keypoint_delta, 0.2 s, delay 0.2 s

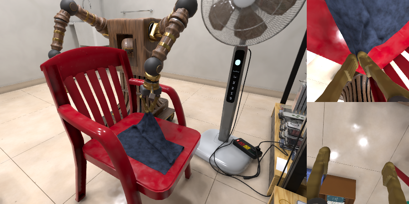R -577 374 1001, 0 100 0, 83 0 -56, 100. L -21 359 688, -9 99 11, -94 -5 -32, 2. Camera 826, 0 42 91, 100 0 0

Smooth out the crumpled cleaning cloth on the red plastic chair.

R500500500500500500500500500 L450461476495499476482500481
